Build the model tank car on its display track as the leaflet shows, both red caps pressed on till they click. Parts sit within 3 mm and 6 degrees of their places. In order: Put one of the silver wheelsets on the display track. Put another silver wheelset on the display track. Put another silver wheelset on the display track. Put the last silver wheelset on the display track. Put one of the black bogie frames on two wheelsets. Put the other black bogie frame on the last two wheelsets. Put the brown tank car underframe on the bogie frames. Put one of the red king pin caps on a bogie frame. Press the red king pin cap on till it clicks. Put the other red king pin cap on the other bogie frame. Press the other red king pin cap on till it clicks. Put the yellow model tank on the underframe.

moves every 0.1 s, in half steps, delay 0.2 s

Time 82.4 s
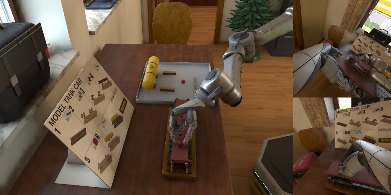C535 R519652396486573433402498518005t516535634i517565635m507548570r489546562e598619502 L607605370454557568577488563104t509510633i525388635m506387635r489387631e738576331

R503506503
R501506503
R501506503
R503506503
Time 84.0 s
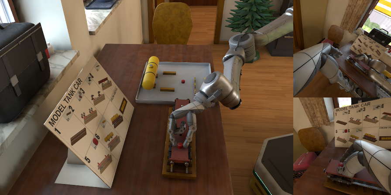C535 R519654396486573433402498518008t516533634i517567635m507548570r489546562e599621501 L607605370454557568577488563104t509510633i525388635m506387635r489387631e738576331

R519484500t500499500i499501500m500499507r500499506
R523492499t500499500i499501500r501499506
R523498501r501499504
R516504503m500500502
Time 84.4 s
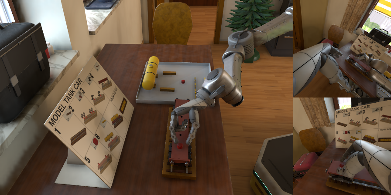C535 R521651396486573433402498518012t515531634i517570635m507548574r489544567e598619503 L607605370454557568577488563104t509510633i525388635m506387635r489387631e738576331

R506508502m500500502r500500502
R502510501m500500502
R502512501m500500502
R502516501
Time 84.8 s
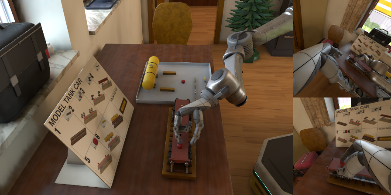C535 R524652396486573433402498518012t515530634i516571635m507547578r490543571e598621504 L607605370454557568577488563104t509510633i525388635m506387635r489387631e738576331

R502520501
R502522501
R500524500
Ri498501501
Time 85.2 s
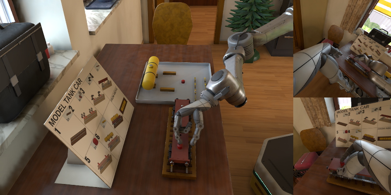C535 R524652396485572432402497518012t515530634i517570635m507547580r489544572e598622504 L608605370454557568577488563104t509510633i525388635m506387635r489387631e738576331

Ri497502501
Ri497503501
hold
R503522499i496504501
R503512499
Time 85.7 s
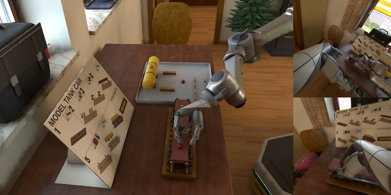C535 R524652396485572432402496518011t515530634i518569635m507547580r489544572e598622504 L608605370454557568577488563104t509510633i525388635m506387635r489387631e737576331

R503502499t500499500i496506501
R503492503
R504484508i497506501
R505484525
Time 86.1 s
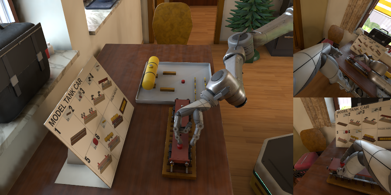C535 R524652396486573433402498518014t515529634i516572636m507547580r489544572e598621504 L607606370454557568577488563104t509510633i525388635m506387635r489387631e738576331

R509490545500500500500i500499499e486498546
R511496573i501497499e481504574
R511498593e483510595
R513498607e488514607
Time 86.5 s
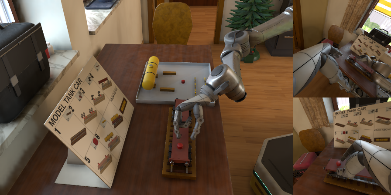C535 R525650404485573433402498519015t515529634i516573636m507547580r489544572e595621515 L607605370454557568577488563104t509510633i525388635m506387635r489387631e738576331

R514500611i500499500e493512609
R516500612e500508609
R516500612e507506607
R514498611e512500604
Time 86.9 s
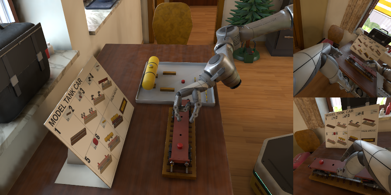C535 R528650427485573433402498519014t515529634i516572636m507547580r489544572e593624539 L607605370454557568577488562104t509510633i525388635m506387635r489387631e738576331

R514498611e518498604
R514498611e523494601
R516500612e527490601
R516500612e532486598
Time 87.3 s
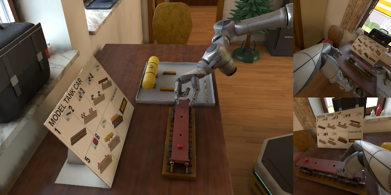C535 R530650448485573433402498519014t515529634i516572636m507547580r489544572e596624556 L607605370454557568577488562104t509510633i525388635m506387635r489387631e738576331

R515500614e539484598
R513498613e544478595
R513500613
R516498612
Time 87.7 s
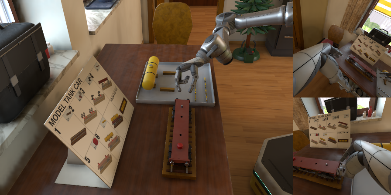C535 R534650474485573433402498519014t515529634i516572636m507547580r489544572e605621583 L607605370454557568577488562104t509510633i525388635m506387635r489387631e738576331

R516498612
R514500611e558462577
R514500611
R514498611
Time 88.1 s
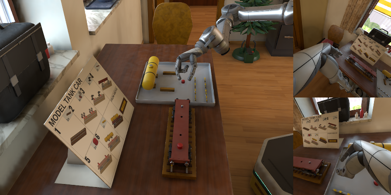C535 R536650495486573433402498519014t515529634i516572636m507547580r489544572e614617597 L607605370454557568577488562104t509510633i525388635m506387635r489387631e738576331

R514500609
R515506601
R514514590
R509528566
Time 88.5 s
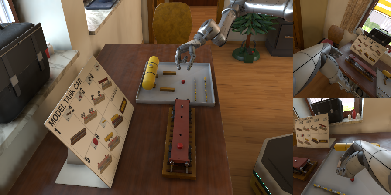C535 R539650518486573433402498518014t515529634i516572636m507547580r489544572e628608612 L607605370454557568577488562104t509510633i525388635m506387635r489387631e738576331

R506542540
R503554518e506524502
R500556506e497532495
R502550501e498542493
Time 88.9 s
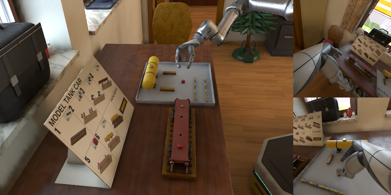C535 R540657530486573433402498518014t515529634i516572636m507547580r489544572e637606619 L607605370454557568577488563104t509510633i525388635m506387635r489387631e738576331

R502540501
R502526501
R502512501
hold
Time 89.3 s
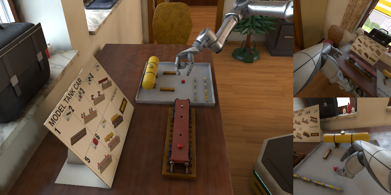C535 R540668531486573433402498518014t515529634i516572636m507547580r489544572e637613618 L607605370454557568577488563104t509510633i525388635m506387635r489387631e738576331

hold
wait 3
R501498498
hold
R503498499
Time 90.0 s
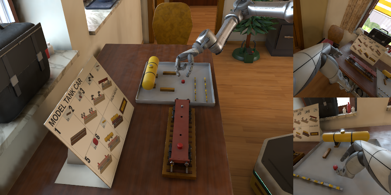C535 R540669531486573433402498518014t515529634i516572636m507547580r489544572e638615618 L607605370454557568577488563104t509510633i525388635m506387635r489387631e738576331

hold
hold
R500504494
R500510487
R500514481
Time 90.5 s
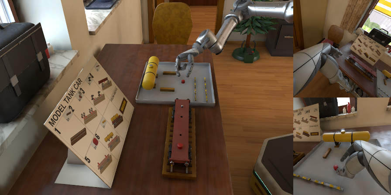C535 R540669530486573433402498518014t515529634i516572636m507547580r489544572e637615617 L607605370454557568577488563104t509510633i525388635m506387635r489387631e738576331

R498514479t500501500i500498500
R498512480t501504500i500495500
R498510485i500495500
R500506492t500504500i500494500
